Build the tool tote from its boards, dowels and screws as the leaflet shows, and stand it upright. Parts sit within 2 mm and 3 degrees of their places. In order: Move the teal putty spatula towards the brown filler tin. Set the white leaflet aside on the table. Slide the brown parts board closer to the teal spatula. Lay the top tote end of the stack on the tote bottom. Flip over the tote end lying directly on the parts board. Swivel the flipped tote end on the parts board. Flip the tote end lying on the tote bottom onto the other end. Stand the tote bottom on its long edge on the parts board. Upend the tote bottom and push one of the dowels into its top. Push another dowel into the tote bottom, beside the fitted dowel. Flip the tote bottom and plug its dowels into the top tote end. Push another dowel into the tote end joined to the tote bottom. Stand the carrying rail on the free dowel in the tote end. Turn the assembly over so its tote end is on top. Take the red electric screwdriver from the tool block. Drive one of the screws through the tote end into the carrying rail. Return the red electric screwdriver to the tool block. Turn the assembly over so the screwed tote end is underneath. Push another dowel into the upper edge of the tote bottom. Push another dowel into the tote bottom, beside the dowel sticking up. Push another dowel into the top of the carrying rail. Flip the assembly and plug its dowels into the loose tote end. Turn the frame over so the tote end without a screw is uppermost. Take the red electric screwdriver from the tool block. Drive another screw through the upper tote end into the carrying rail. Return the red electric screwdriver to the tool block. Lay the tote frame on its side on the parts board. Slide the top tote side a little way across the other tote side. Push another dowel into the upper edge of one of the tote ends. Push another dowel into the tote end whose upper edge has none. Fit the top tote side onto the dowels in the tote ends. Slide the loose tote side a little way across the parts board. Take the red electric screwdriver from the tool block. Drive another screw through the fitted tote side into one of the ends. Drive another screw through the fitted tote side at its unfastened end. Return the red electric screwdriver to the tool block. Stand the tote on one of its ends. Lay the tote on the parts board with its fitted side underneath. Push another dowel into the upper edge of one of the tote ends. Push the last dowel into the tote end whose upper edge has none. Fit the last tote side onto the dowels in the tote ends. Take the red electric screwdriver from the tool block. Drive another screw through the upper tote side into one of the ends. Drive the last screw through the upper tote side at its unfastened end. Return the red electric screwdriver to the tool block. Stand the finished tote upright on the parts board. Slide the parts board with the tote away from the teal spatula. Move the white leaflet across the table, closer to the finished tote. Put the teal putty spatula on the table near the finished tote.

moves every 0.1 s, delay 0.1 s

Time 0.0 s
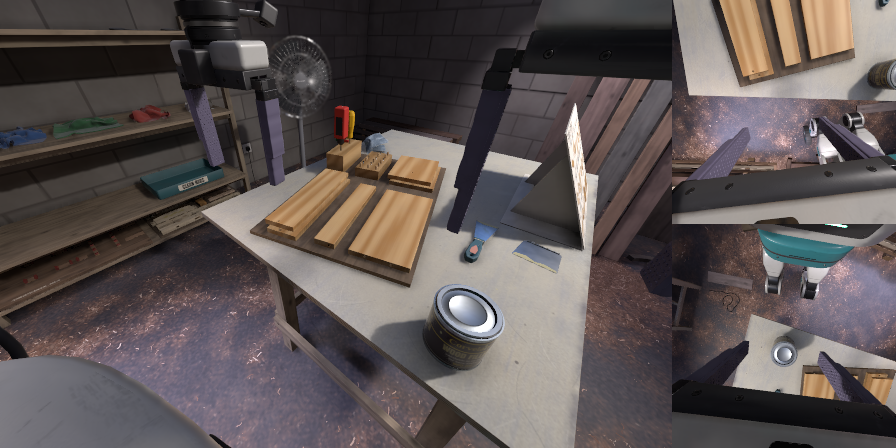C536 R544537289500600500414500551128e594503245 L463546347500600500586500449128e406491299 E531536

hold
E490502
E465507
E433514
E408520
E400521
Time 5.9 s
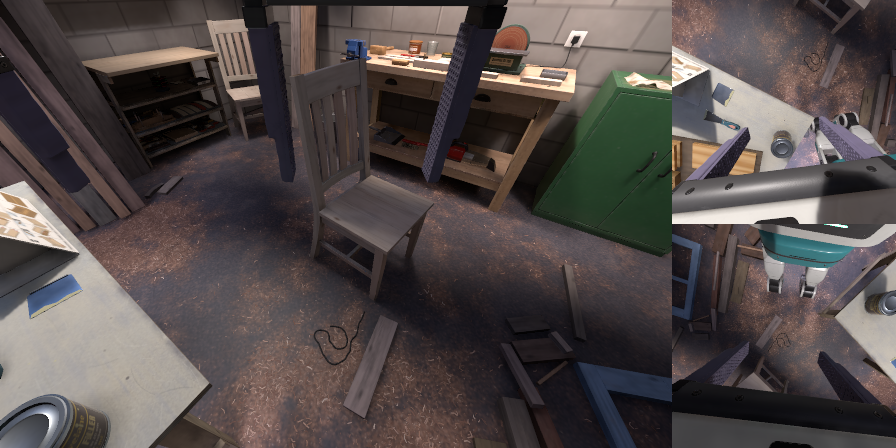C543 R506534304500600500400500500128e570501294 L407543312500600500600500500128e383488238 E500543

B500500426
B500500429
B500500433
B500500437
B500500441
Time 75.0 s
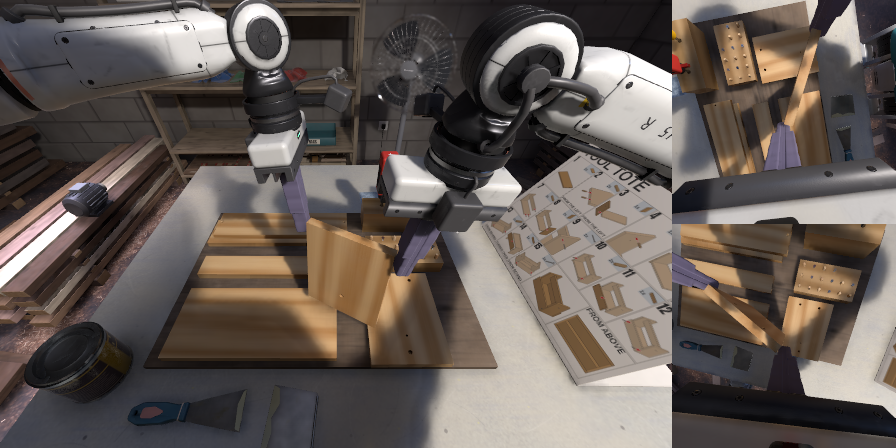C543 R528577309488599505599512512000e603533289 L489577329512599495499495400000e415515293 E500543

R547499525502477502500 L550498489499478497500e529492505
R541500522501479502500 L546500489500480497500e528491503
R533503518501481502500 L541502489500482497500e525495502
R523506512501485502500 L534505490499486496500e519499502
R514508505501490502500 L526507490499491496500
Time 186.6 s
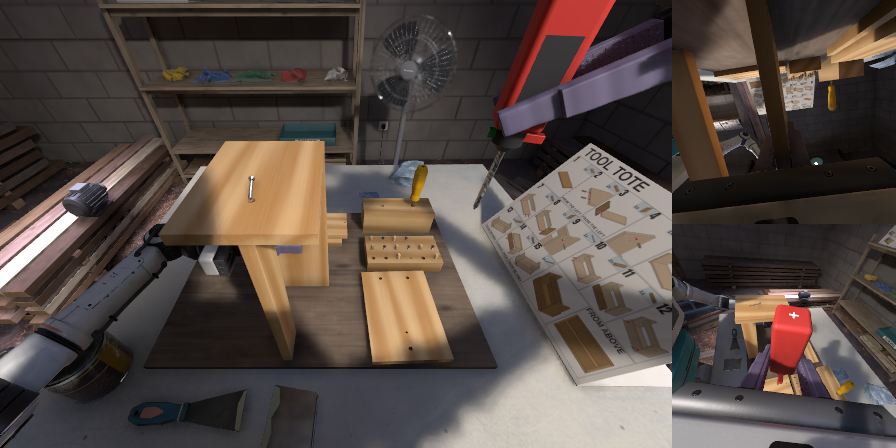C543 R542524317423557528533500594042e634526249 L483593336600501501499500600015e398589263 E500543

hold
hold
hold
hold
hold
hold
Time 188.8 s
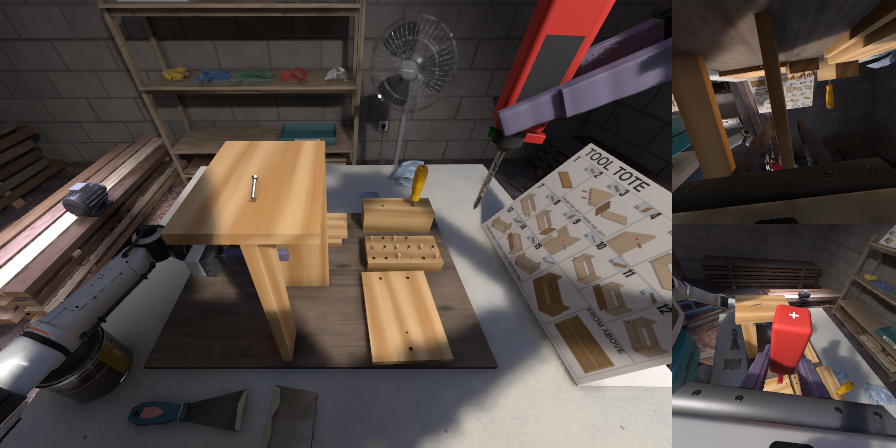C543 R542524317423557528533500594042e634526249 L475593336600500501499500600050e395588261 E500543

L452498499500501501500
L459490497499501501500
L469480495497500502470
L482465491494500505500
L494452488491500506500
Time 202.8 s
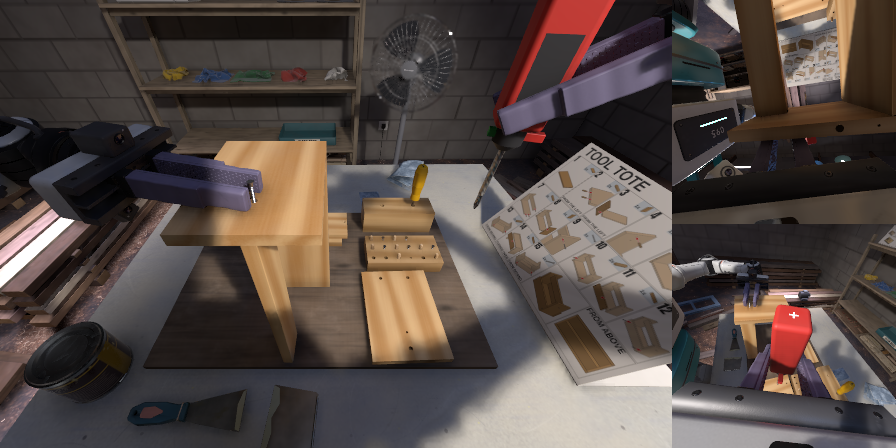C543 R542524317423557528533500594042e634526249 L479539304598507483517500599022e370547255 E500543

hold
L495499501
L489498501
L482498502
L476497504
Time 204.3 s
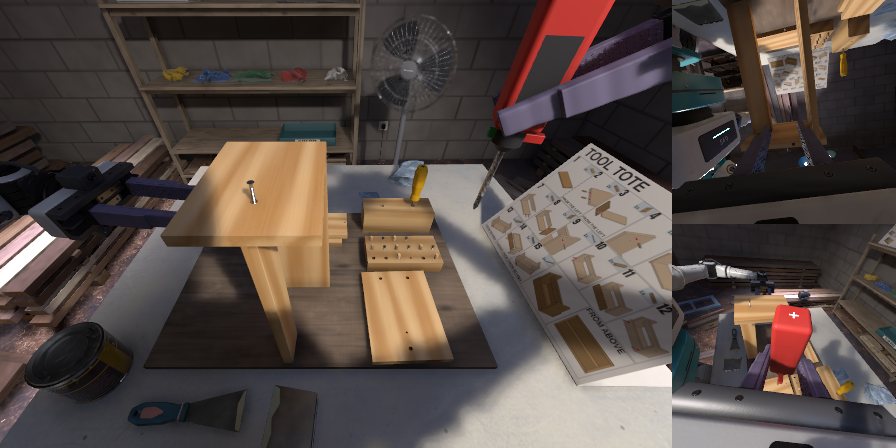C543 R542524317423557528533500594042e634526249 L450561322600503491509500600050e370551253 E500543

L505554528500494499500
L505550526500495498500e519523519
L504538520500496499500e516516515
L502524512500497500500e510509509
L501511505e504504503
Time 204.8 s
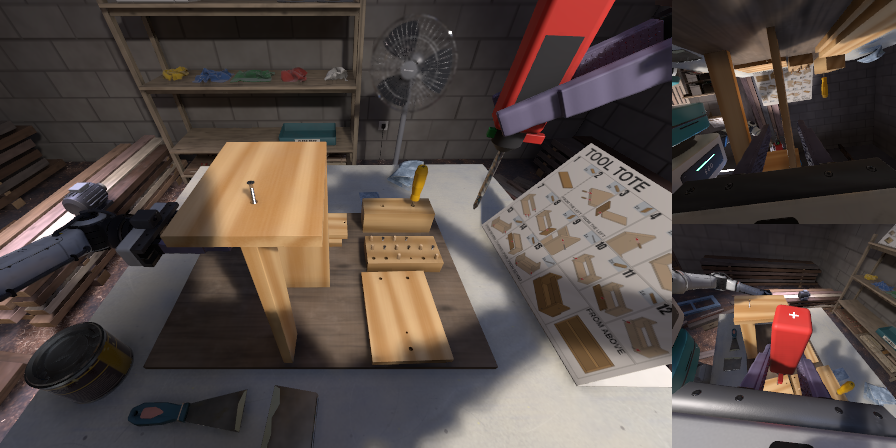C543 R542524317423557528533500594042e634526248 L452586335600500499501500600050e380564263 E500543

hold
hold
hold
hold
hold
L500500500
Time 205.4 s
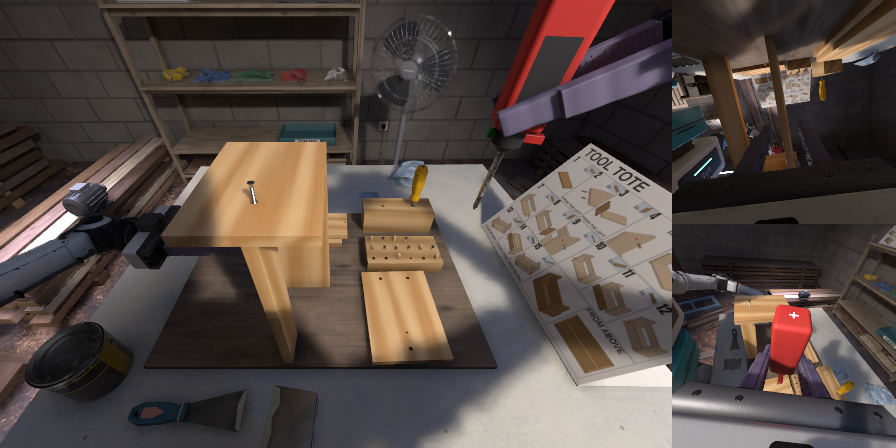C543 R542524317423557528533500594042e634526249 L453588336600500500500500600050e381565264 E500543

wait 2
L507500500
L516500500
L528500499
L536499499
L539500499
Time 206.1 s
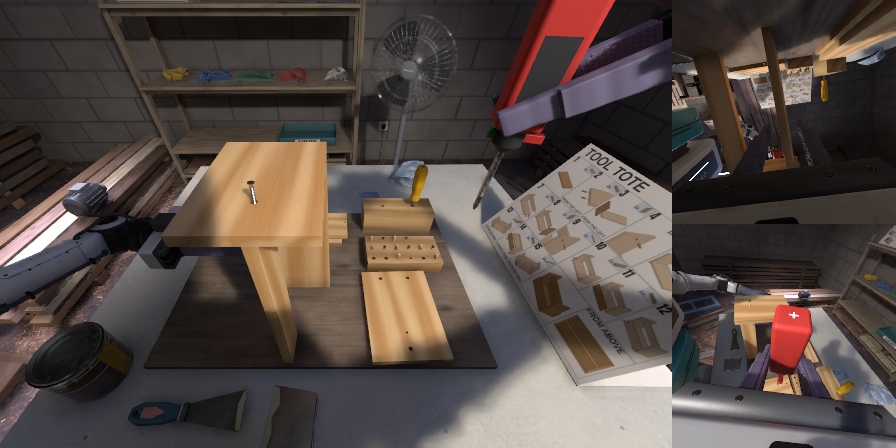C543 R542524317423557528533500594042e634526249 L462588336600500500500500600050e382566265 E500543

L538500499
L535500499
L532500500
L525500500e506501507
L518500500
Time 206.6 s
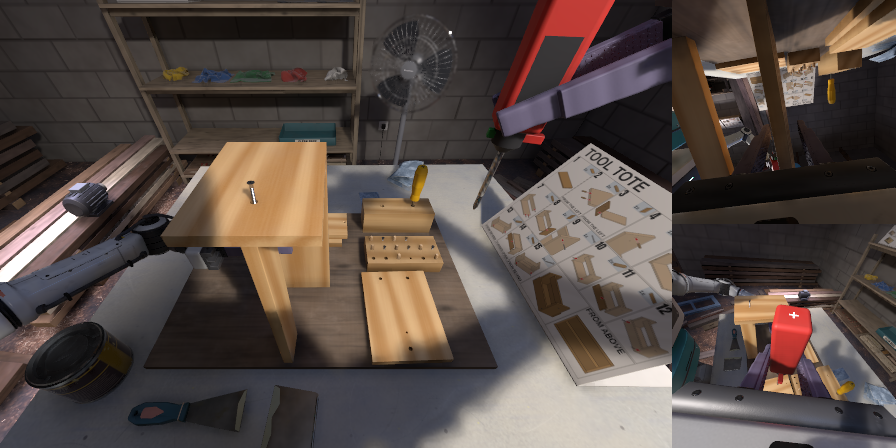C543 R542524317423557528533500594042e634526249 L481588336600500500500500600050e386570268 E500543

L509500500
hold
hold
L499500500499500500460
L499500500499500500460
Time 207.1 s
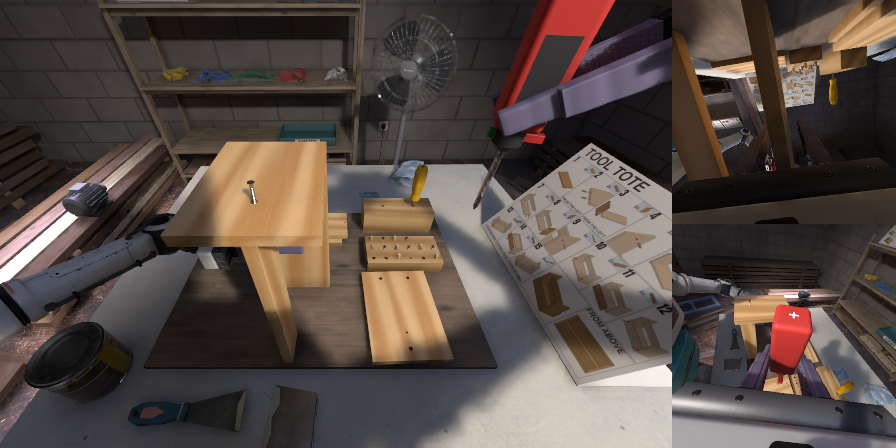C543 R542524317423557528533500594042e634526249 L485588336600500500500500600050e387570269 E500543

L500500500500500500460
hold
L500499500500500500463
hold
hold
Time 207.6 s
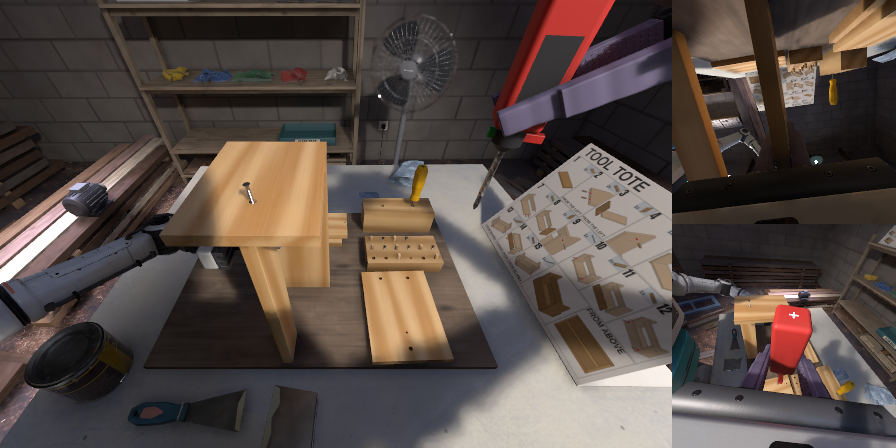C543 R542524317423557528533500594042e634526249 L485588336600500500500501600015e387570269 E500543

hold
hold
hold
hold
hold
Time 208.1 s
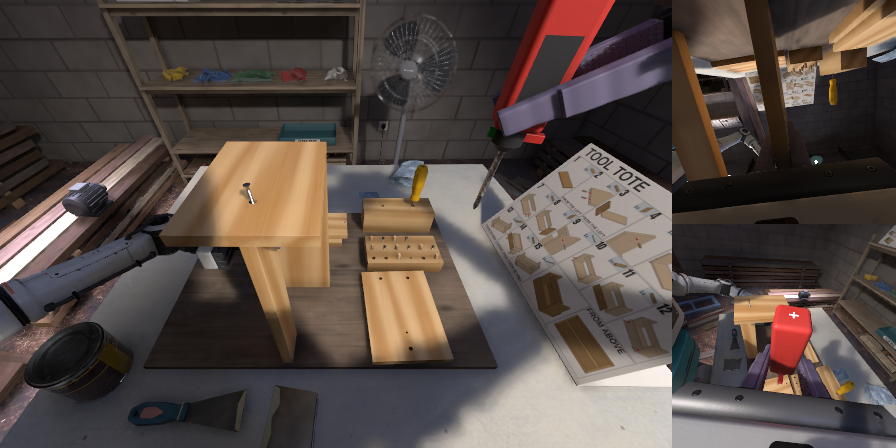C543 R542524317423557528533500594042e634526249 L485588336600500500500501600015e387570269 E500543

hold
hold
L500499499
hold
hold
hold
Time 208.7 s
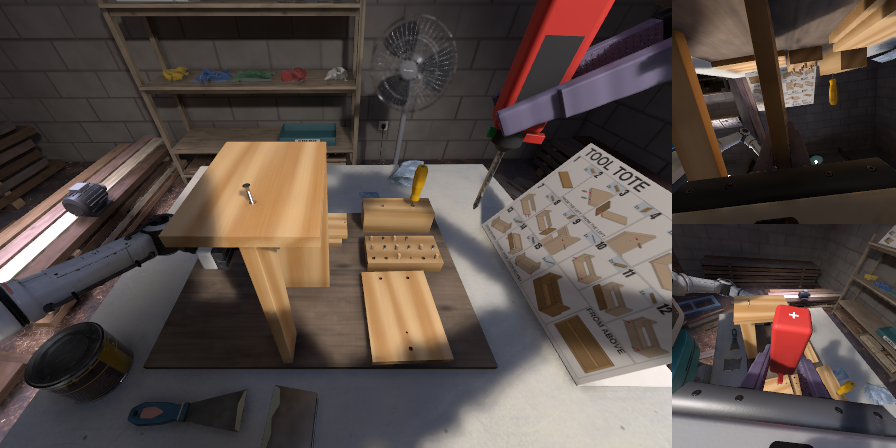C543 R542524317423557528533500594042e634526249 L485588335600500500500500600015e387569269 E500543

hold
hold
hold
hold
hold
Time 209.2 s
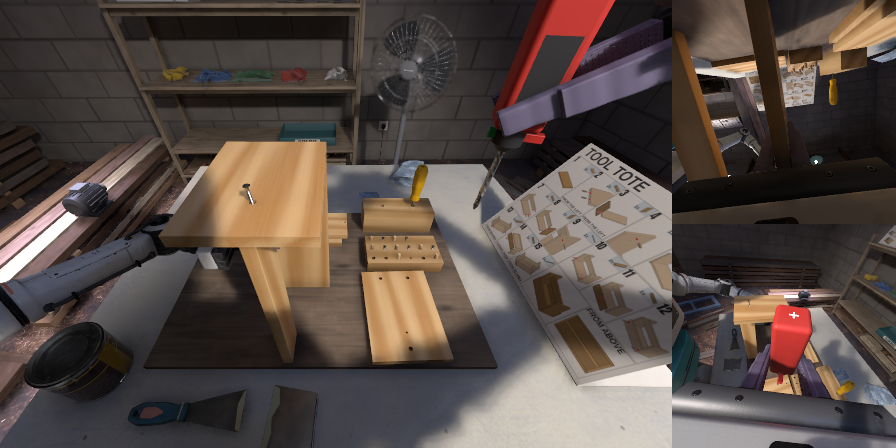C543 R542524317423557528533500594042e634526249 L485588335600500500500501600015e387570269 E500543

hold
hold
hold
hold
hold
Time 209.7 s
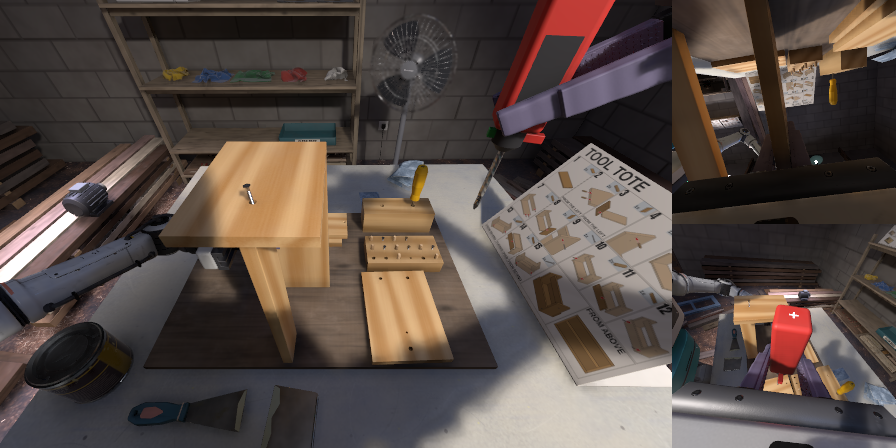C543 R542524317423557528533500594042e634526249 L485588335600500500500500600015e387570269 E500543

hold
hold
R492496498500499500500
R483492496500497500500
R470487494500496500500 L499499500
R460483492501495500500e486483524
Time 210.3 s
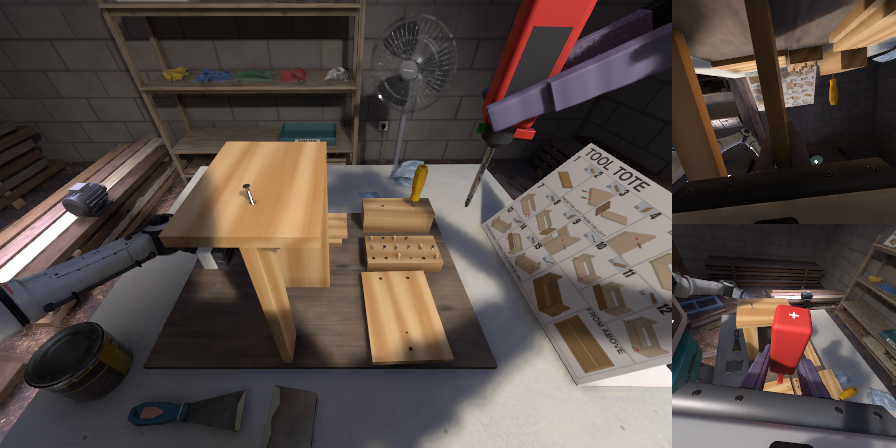C543 R537522316422557525531500595042e633525251 L485588335600500500500500600015e387570269 E500543

R454480491501493500500e483480526
R453480490500493501500e479480528
R454480491500493501500e476479527
R454479491500493501500
R453480490500494500500
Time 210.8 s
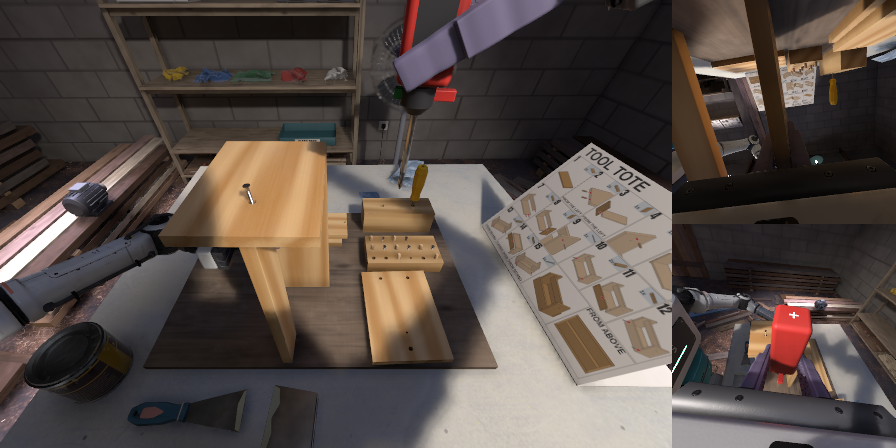C543 R512512311419557515518500598042e622514266 L485588335600500500500500600015e387569269 E500543

R454480490501494500500
R454480491501493501500
R455480491500493501500
R457482491500494501500e465481515
R460484491500495501500e468483511
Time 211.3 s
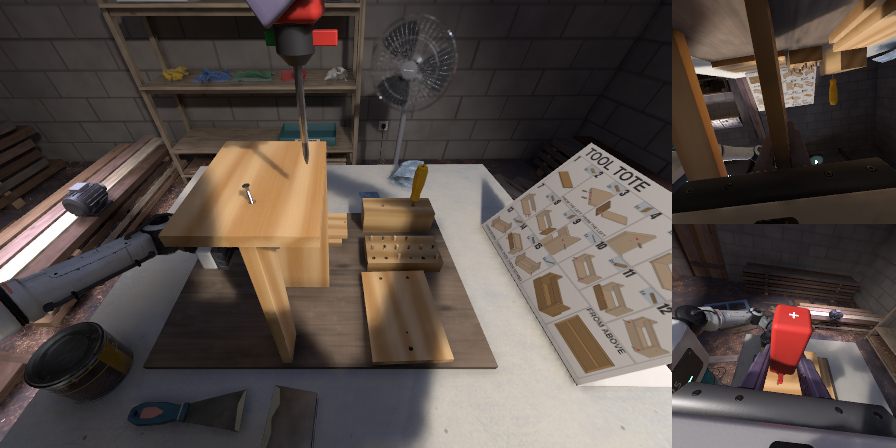C543 R486501306419558504505500600042e603503279 L485588335600500500500500600015e387569269 E500543

R469490493500496501500e474490509
R478498496501497501500e483496506
R489505498
R497508499
R500507500
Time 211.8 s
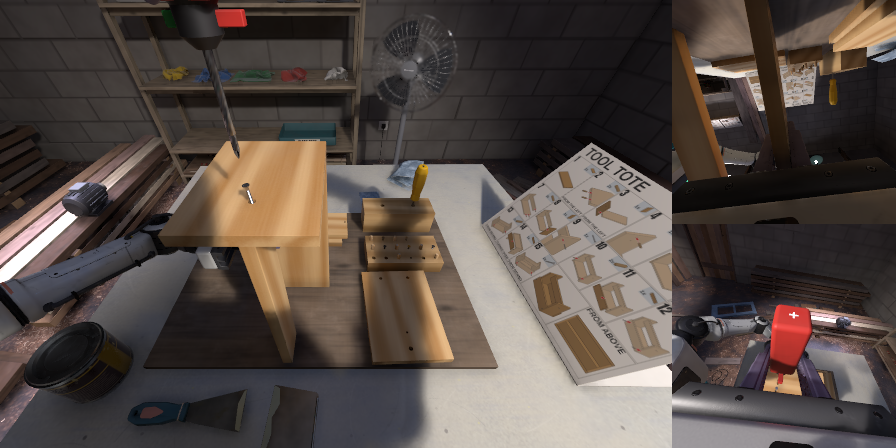C543 R473500303418557500500499600042e591498283 L485588335600500500500501600015e387569269 E500543

R500505499
R500503499
hold
R501499500
hold
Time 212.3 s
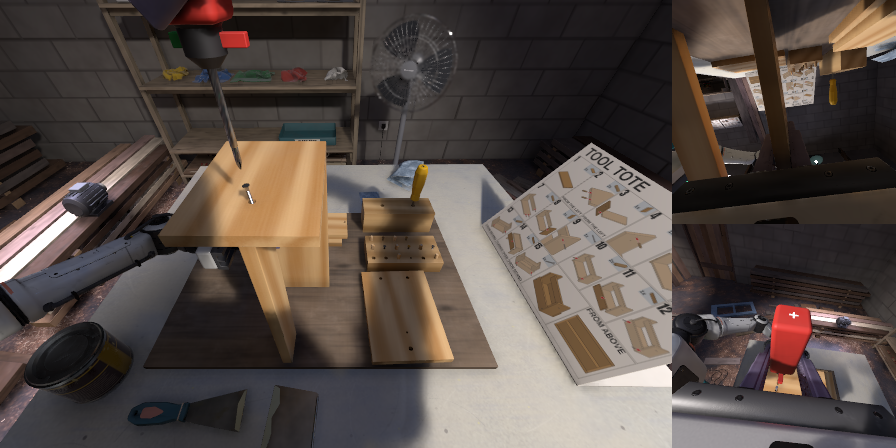C543 R473502303418557500500499600042e592499284 L485588335600500500500500600015e387569269 E500543

hold
hold
hold
hold
hold
hold
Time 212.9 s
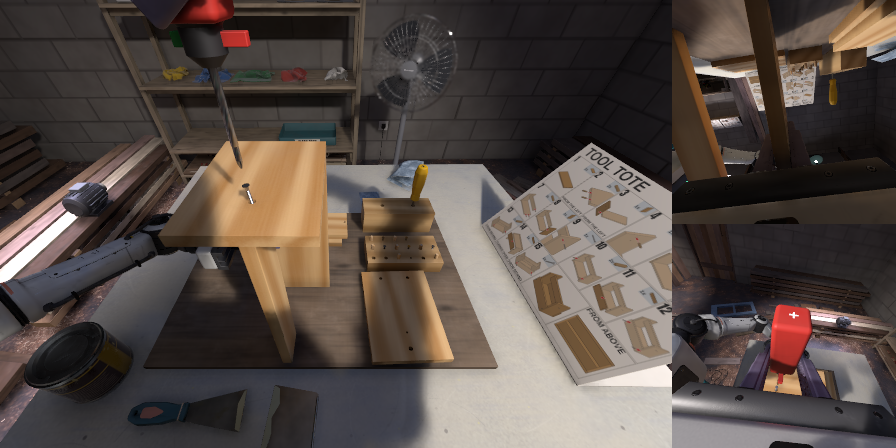C543 R473502303418557500500499600042e592499284 L485588335600500500500501600015e387569269 E500543

hold
R500500499
R500501499
R500503500
R501504500499500500500
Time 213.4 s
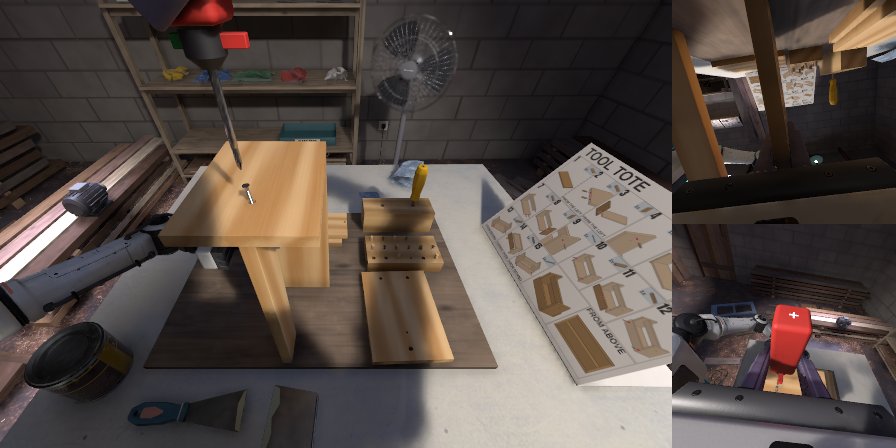C543 R473502303418557500500499600042e592499284 L485588335600500500500501600015e387569269 E500543

R501504500
R500504499
R500504499
R501504500
R501505500
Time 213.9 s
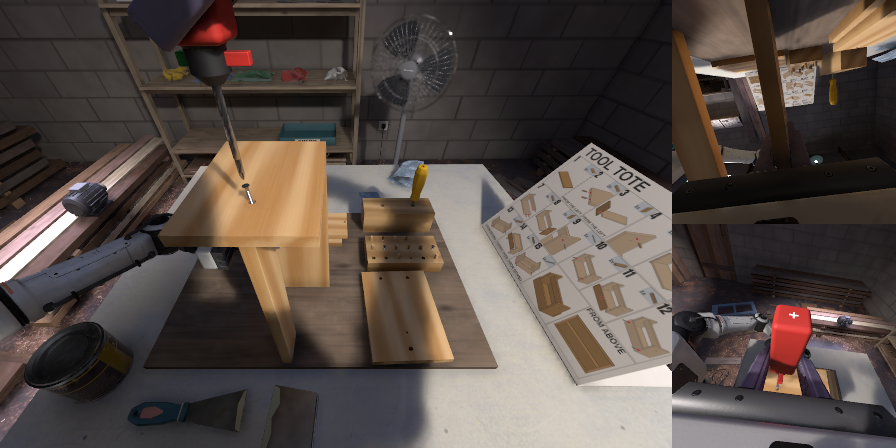C543 R473505303418557500500500600042e593500284 L485588335600500500500500600015e387569269 E500543

R500505500
R500504499
R501504499
R501506500
R500509500
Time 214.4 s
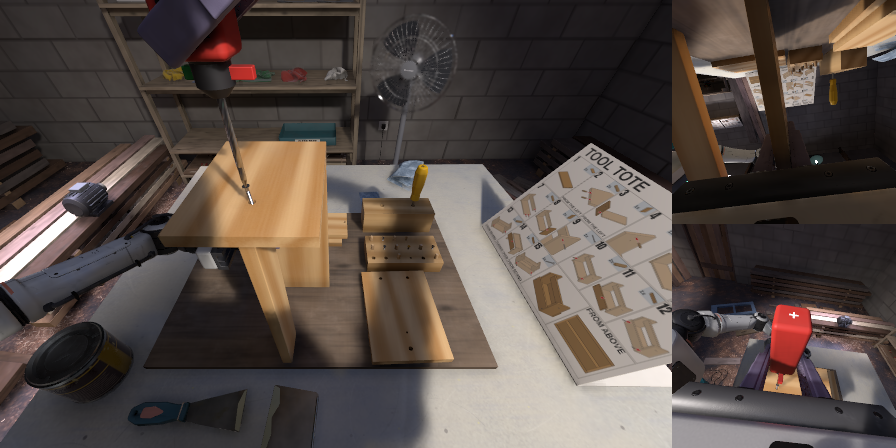C543 R473507303417556500500500600042e594502285 L485588336600500500500500600015e387569269 E500543

R500499500500500499500 L500500500
hold
hold
hold
hold
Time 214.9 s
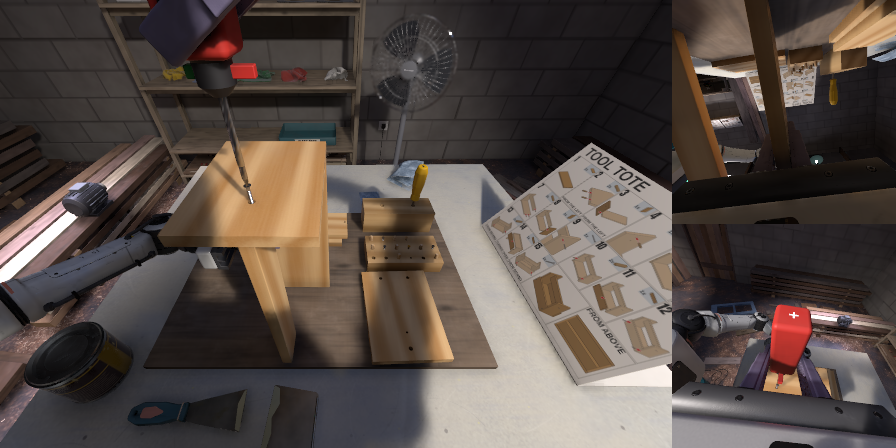C543 R473507303418557500500500600042e593501285 L485588336600500500500500600015e387569269 E500543

hold
hold
R500501499
R499503499500499500500
R500506500
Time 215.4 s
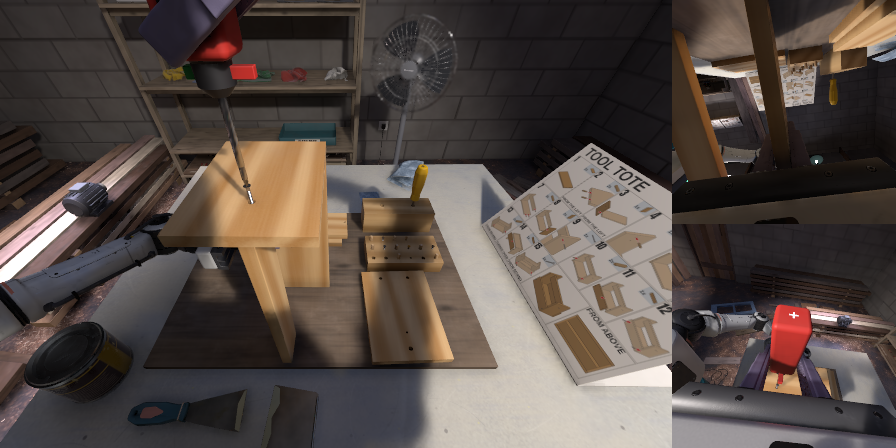C543 R473507303418557500500500600042e594501284 L485588335600500500500500600015e387570269 E500543

R500509500
R500512500499500500500
R499514500
R499516501
R499519501
